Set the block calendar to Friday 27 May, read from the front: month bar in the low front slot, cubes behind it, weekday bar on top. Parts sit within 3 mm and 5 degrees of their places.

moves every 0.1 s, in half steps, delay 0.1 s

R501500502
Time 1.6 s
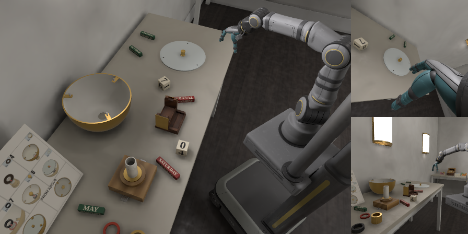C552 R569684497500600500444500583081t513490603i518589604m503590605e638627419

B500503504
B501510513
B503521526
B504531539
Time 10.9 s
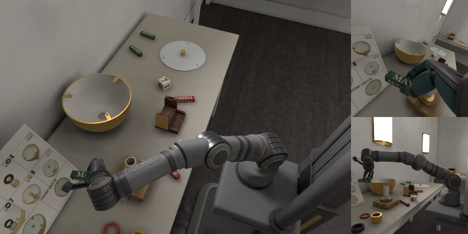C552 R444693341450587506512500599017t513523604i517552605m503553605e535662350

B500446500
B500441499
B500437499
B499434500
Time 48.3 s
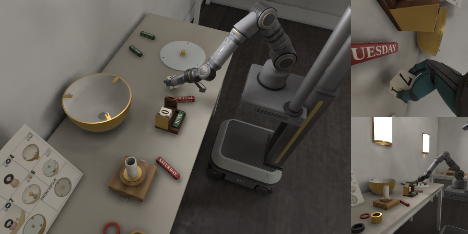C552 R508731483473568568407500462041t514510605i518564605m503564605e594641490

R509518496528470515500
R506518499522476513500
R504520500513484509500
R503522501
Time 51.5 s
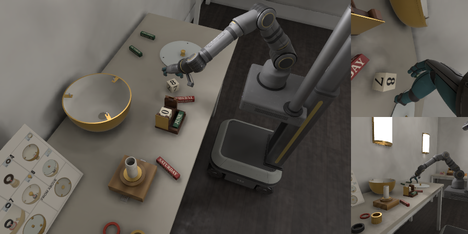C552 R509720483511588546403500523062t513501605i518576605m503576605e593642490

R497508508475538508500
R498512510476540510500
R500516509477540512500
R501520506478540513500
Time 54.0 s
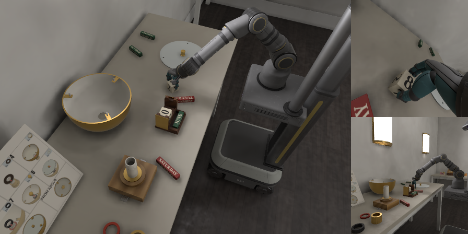C552 R509736484500600500445500583044t513509605i518566605m503566606e587648491

Rt500506499i500498499m500499499
Rt501512499i500495499m500498499
Rt501515498i500492499m500496499
hold
R500494500t501514498i499490499m500494499
R500478500500498500500
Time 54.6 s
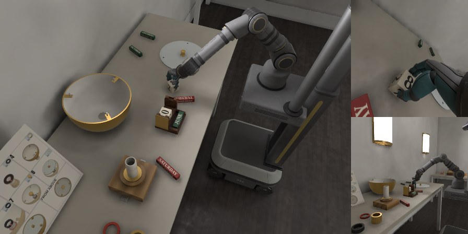C552 R509736484500600500445500583041t513511604i518565605m503565605e587647490

R499456494500494500500
R497430477500484500500
R495412455500476500500
R494408434500468500500
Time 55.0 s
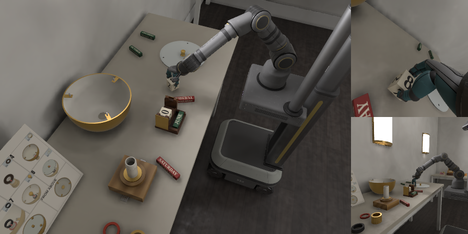C552 R508728482500600500441500580041t513511604i517565605m503565605e589645491

R493412419500464500500
R490420409500462500500
R490430400500460500500
R489440394500458500500
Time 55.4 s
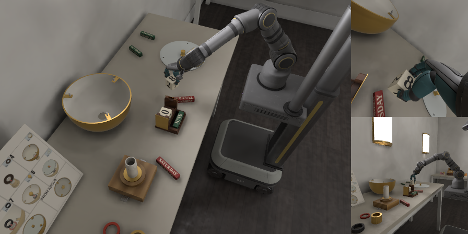C552 R507714468500600500425500567041t513511604i517565605m503565605e593642489

R487450390500458500500t500514498
R488464387498458501500
R490478391498458501500
R490500413498466501500
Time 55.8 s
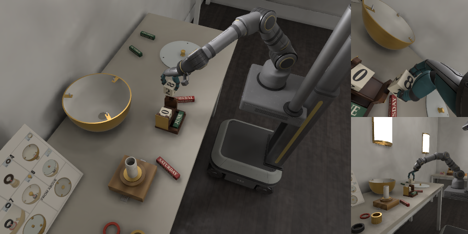C552 R505706450501600500412500547041t513511604i517565605m503565605e593643485

R493518441500476500500
R498520470500486500500
R499512489
hold
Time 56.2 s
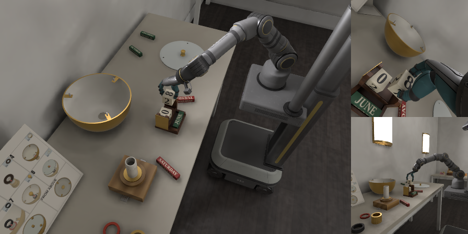C552 R504709440500600500406500534041t513511604i517565605m503565605e590646481

hold
hold
R499510503496498502500
R500520504495494503500e497498513
R500522504e496498513
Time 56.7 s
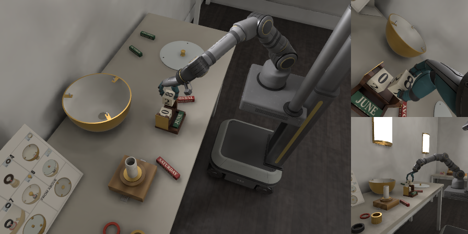C552 R504710440500600500406500533041t513511604i517565605m503565605e590646482

R501516506
R502512504
R502508504t499514498
R502512504
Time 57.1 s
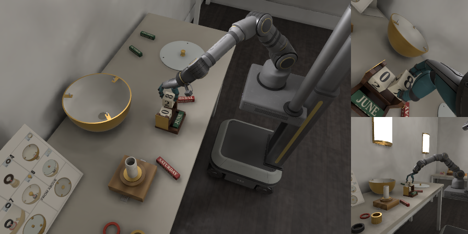C552 R504712440499600498405500531041t513511604i517565605m503565605e589646483

R502518504
R501532502
R499546503
R500554500
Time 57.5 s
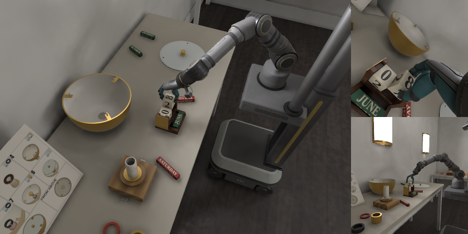C552 R504715440499600498405500531041t511511604i517565605m503565606e589647483

R500554500
R501546502
R501536502t502515499i501491499
hold
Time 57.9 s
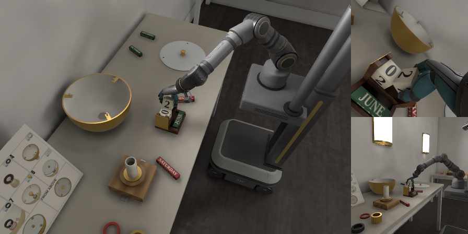C552 R504723440499600498405500531041t511511604i517564605m503565605e587649482

hold
hold
hold
R499490503t503514498
R499472503
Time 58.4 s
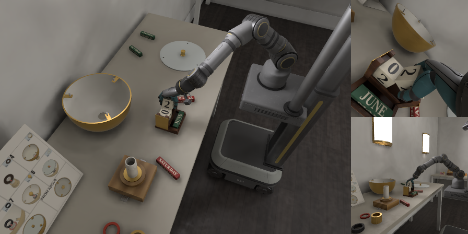C552 R504725440499600498405500531041t511511605i519564605m503565605e587649482

R499456503
R501446502
R501446502
R500448500
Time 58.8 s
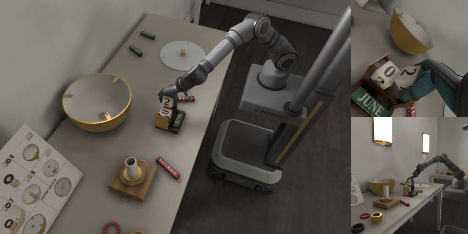C552 R504720440499600498405500531041t513511605i519564606m503565605e588648482

R501446502
R501450502
R501464502
hold
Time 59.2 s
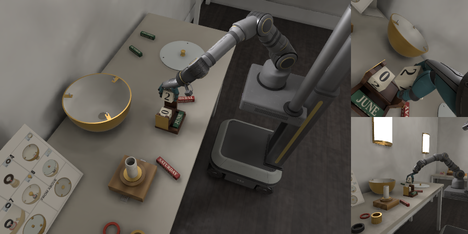C552 R504711440499600498405500531041t513511605i519564606m503565605e590646483

hold
hold
hold
R500498504
R500490504e498494505
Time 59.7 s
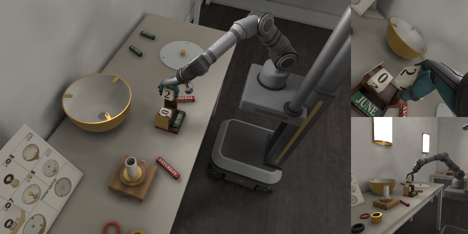C552 R504709440499600498405500531041t513511605i519564606m503565605e590645483

R499474503e497480504
R501456502e499462503
R501440502e500450500
R501434502e503444501
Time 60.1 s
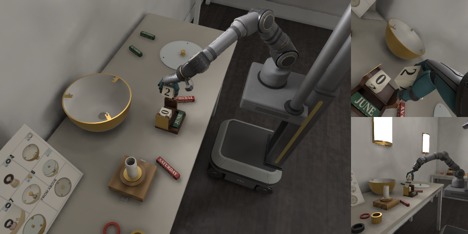C552 R504704440499600498405500531041t513511605i519564606m503565605e590643484

R501436502e502444499
R501442502e500446500
R501446502e500448500
R499448503e500448500
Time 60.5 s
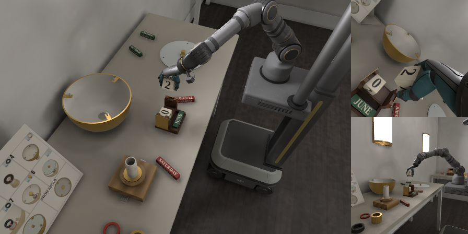C552 R504694440499600498405500531041t513511605i519564606m503565605e590633484

R501448502e500448500
R501452502e500448500
R501462502e497452499
hold
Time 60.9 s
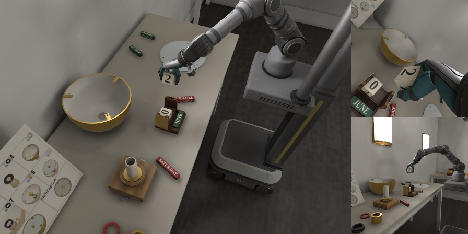C552 R504686440499600498405500531041t513511605i519564606m503565605e590625484

hold
hold
Rt500514498i498491498m501495499
hold
hold
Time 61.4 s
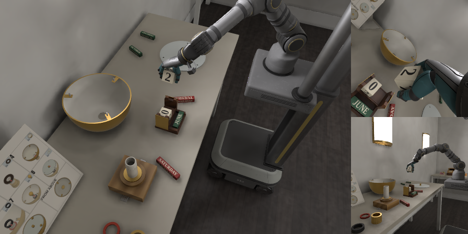C552 R504684440499600498405500531041t513511605i518564605m503565605e590621484

B500501500
B500510500
B500525500
B500540501
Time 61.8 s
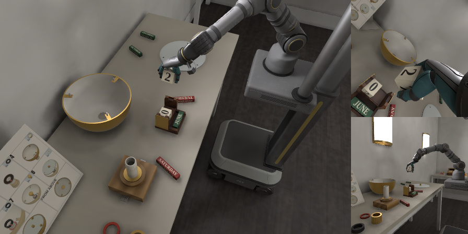C552 R503684438499600498405500531041t513511605i517564605m504565605e590621482

B500550501
B500556501
B500557501
B500554501
